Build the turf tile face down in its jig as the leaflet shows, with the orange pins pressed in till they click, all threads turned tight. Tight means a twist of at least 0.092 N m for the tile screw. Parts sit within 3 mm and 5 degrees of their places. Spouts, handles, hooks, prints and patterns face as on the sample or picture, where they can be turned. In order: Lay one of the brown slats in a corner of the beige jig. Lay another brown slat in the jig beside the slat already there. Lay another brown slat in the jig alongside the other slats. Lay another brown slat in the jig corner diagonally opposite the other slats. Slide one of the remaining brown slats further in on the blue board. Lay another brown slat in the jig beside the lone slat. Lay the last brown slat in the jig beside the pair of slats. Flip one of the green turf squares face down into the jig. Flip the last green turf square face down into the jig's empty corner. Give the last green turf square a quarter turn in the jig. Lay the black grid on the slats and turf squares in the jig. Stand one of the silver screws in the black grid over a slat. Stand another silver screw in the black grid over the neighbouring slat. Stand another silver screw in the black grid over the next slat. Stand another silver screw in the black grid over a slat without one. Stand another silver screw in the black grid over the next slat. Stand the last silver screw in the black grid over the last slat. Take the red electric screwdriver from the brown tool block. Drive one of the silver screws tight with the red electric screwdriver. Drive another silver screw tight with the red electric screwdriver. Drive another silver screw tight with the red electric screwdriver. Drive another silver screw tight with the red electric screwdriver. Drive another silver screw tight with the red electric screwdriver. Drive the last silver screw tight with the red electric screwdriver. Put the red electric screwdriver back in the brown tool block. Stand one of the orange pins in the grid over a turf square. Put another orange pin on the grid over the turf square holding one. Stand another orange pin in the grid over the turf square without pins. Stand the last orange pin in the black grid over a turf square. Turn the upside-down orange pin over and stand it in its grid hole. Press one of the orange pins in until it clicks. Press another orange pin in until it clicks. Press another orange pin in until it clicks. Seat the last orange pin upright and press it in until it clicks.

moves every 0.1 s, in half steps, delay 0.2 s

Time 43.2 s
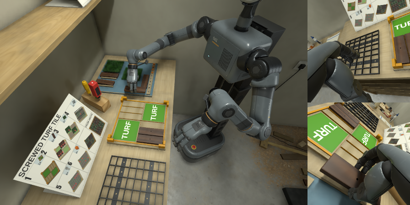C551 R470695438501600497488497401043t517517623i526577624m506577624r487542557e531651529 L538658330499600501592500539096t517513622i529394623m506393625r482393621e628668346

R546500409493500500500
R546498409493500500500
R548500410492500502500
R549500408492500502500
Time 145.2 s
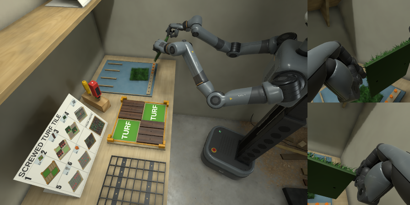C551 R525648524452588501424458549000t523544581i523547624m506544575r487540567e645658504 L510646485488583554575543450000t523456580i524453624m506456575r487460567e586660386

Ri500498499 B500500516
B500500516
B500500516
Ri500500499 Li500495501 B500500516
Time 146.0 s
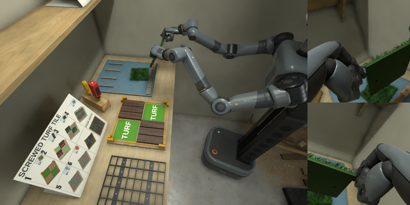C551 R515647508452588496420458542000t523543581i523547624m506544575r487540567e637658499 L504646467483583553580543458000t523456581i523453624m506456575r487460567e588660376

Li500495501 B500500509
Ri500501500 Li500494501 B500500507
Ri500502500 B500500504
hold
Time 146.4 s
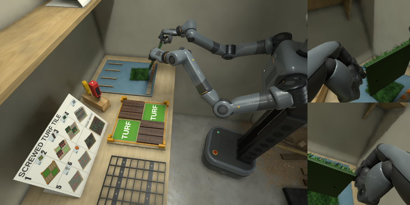C551 R512647502452588495418458539000t523543581i523547624m506544575r487540567e634658497 L503646461482583552581543460000t523456581i523453624m506456575r487460567e590660372

B500500501
Ri500502500 B500500502
Ri500502500 B500500505
Ri500503500 B500500507
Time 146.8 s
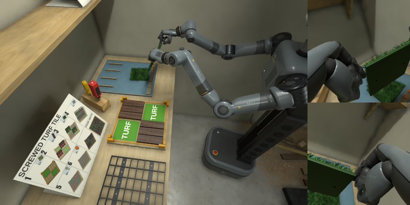C551 R511647501453588494418458539000t523543581i523547624m506544575r487540567e633658496 L502646460481583552581543461000t523456581i523453624m506456575r487460567e590660371

B500500509
Ri500503500 B500500510
Ri500503501 B500500512
Li501494501 B500500513
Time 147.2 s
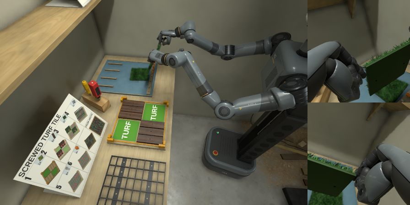C551 R509647497453588493417458537000t523543581i524548624m506544575r487540567e632658495 L501646456480583552582543463000t523456581i523453624m506456575r487460567e591660370

Ri500503500 Li501493501 B500500515
Ri500502500 B500500515
Ri500501500 B500500516
Ri500502500 Li501493502 B500500516
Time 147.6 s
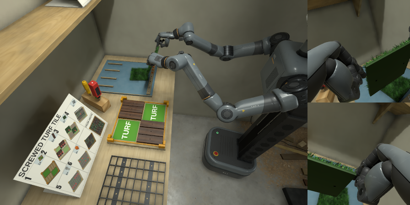C551 R506647489453588492416458533000t523544581i524549624m506544575r487540567e628658493 L500646448478583551584543466000t523456581i524452624m506456575r487460567e592660366

B500500517
Ri500503500 B500500518
B500500518
B500500517
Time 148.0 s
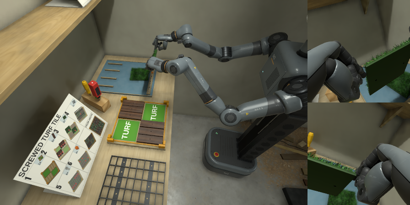C551 R502647480453588489414458529000t523544581i524549624m506544575r487540567e624658489 L498646438476583550585543470000t523456580i524452624m506456575r487460567e595660361

Li501493501 B500500517
B500500516
Ri500503500 B500500516
B500500514
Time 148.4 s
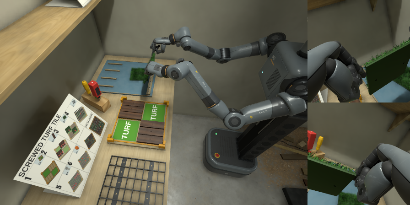C551 R499647469454588487413458525000t523544581i524549624m506544575r487540567e620658486 L497646428473583548587543475000t523456580i524451624m506456575r487460567e598660355

Ri500503501 B500500513
B500500512
Ri500503500 B500500511
Ri500501499 B500500509
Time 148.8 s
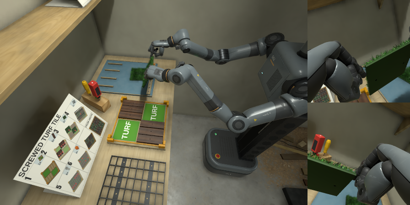C551 R497647461455588485412458521000t523544581i524550625m506544575r487540567e617658482 L496646419471583547588543478000t523456580i524451624m506456575r487460567e600660351

Ri500500499 B500500507
Ri500501500 B500500505
Ri500502500 B500500504
hold
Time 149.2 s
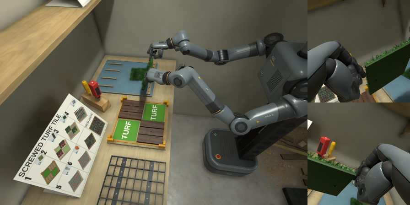C551 R495647456455588484411458519000t523544581i524549624m506544575r487540567e615658480 L496646414470583546588543481000t523456580i524451624m506456575r487460567e602660349

Ri500503500
Li501493501 B500500502
B500500504
Li501493502 B500500506
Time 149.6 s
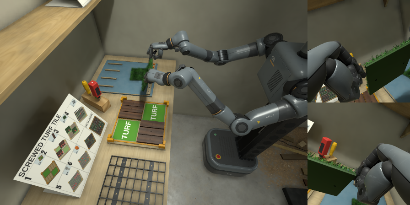C551 R495647455455588483411458518000t523544581i524549624m506544575r487540567e615658479 L496646413469583546588543481000t523456580i524451624m506456575r487460567e602660348

B500500507
B500500509
Li501493501 B500500511
Li501494501 B500500513
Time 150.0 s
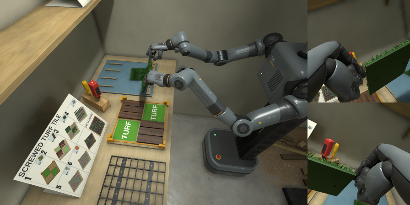C551 R494647451455588483411458517000t523544581i524549624m506544575r487540567e614658478 L496646410469583546589543483000t523456580i524451625m506456575r487460567e603660347

B500500514
Ri500503500 B500500514
Ri500503501 B500500515
B500500516
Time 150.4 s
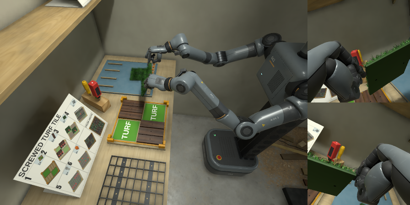C551 R493647444456588481410458513000t523544581i524549624m506544575r487540567e611658475 L496646402467583544589543486000t523456580i524451624m506456575r487460567e606660343

Ri500503500 B500500517
Ri500501499 B500500517
Ri500500499 B500500517
B500500518
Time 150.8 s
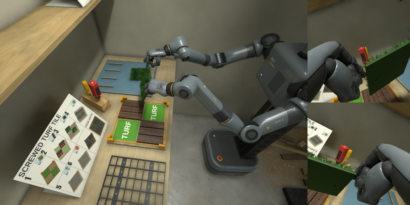C551 R492647434457588479410458509000t523544581i524550625m506544575r487540567e608658471 L497646392465583543590543491000t523456580i524451624m506456575r487460567e609660339

Ri500502500 B500500518
B500500517
B500500516
Ri500503500 B500500515
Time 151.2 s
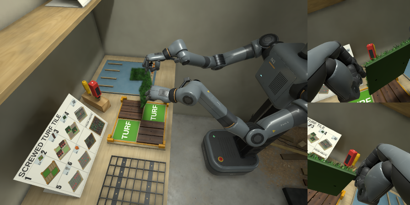C551 R491647423458588477409458504000t523544581i524549624m506544575r487540567e605658467 L498646382463583541590543496000t523456580i524451624m506456575r487460567e613660335

Li501493501 B500500515
B500500514
B500500513
B500500511
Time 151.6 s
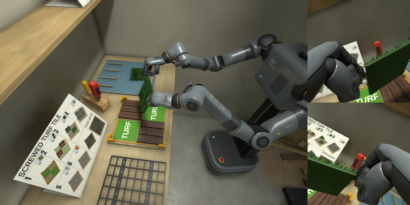C551 R490647414459588475409458500000t523544581i524549624m506544575r487540567e603658462 L500646373461583539590543500000t523456580i524451624m506456575r487460567e617660331

B500500510
B500500508
B500500506
B500500504
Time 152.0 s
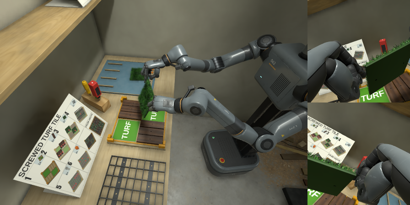C551 R490647407460588473409458497000t523544581i524549624m506544575r487540567e601658459 L501646366459583538590543503000t523456580i524451624m506456575r487460567e620660328

Ri500503500 B500500503
Ri500503501
B500500501
Ri500503500 B500500502
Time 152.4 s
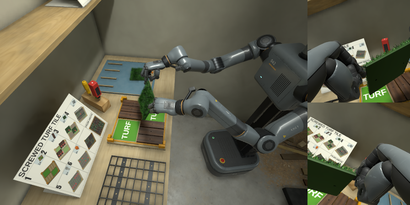C551 R490647404461588473409458496000t523544581i524549624m506544575r487540567e600658458 L502646364459583537590543504000t523456580i524451624m506456575r487460567e621660327

Ri500501499 B500500504
Ri500500499 B500500506
B500500508
Ri500502500 B500500510
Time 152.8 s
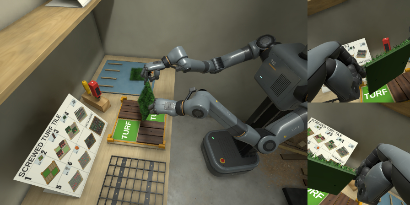C551 R490647403461588472409458495000t523544581i524549624m506544575r487540567e600658457 L502646363459583537590543504000t523456580i524451624m506456575r487460567e621660327

B500500512
B500500513
B500500513
Ri500503500 B500500514
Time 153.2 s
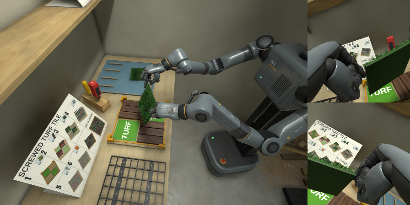C551 R491647396462588471410458492000t523544581i524549624m506544575r487540567e599658455 L504646357458583535590543507000t523456580i524451624m506456575r487460567e624660325

B500500515
B500500516
B500500517
B500500518
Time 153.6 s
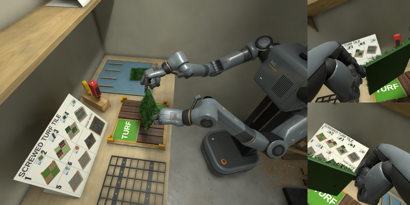C551 R492647388463588470410458488000t523544581i524549624m506544575r487540567e597658450 L506646348456583534590543511000t523456580i524451624m506456575r487460567e627660322

B500500518
Li501493501 B500500517
B500500517
Li501492502 B500500517
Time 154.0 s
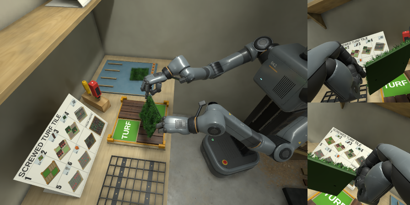C551 R493647377465588468411458483000t523544581i524549624m506544575r487540567e595658445 L510646338454583531589543516000t523456580i524451624m506456575r487460567e632660319

Ri500503500 B500500517
B500500516
Ri500503501 B500500515
Li501493501 B500500514
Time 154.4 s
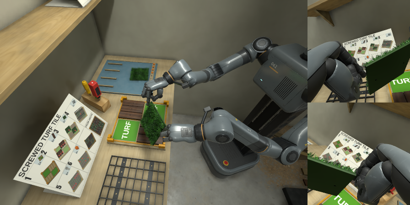C551 R495647367466588466412458479000t523544581i524549624m506544575r487540567e593658440 L514646329453583529588543521000t523456580i524451624m506456575r487460567e637660316

Ri500503500 B500500514
Ri500501499 B500500512
Ri500500499 B500500511
B500500509
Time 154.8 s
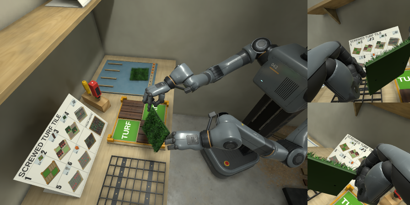C551 R497647358468588465413458475000t523544581i524550625m506544575r487540567e592658436 L517646321452583527587543524000t523456580i524451624m506456575r487460567e641660313

Ri500502500 B500500508
B500500506
B500500504
hold
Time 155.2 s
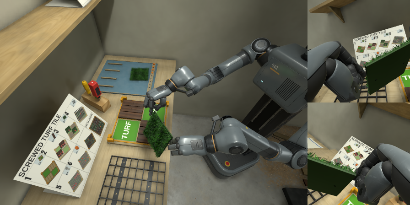C551 R499647353469588464413458473000t523544581i524549624m506544575r487540567e591658433 L520646317451583526586543526000t523456580i524451624m506456575r487460567e644660312

Ri500503500 B500500501
B500500501
B500500503
B500500505
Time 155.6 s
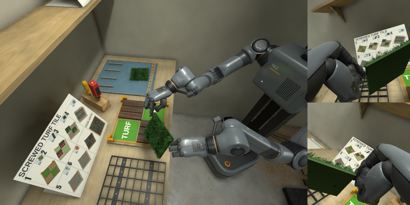C551 R499647352469588464414458472000t523544581i524549624m506544575r487540567e591658432 L520646316451583525586543527000t523456580i524451624m506456575r487460567e645660311

B500500507
B500500509
Li501494501 B500500510
B500500512
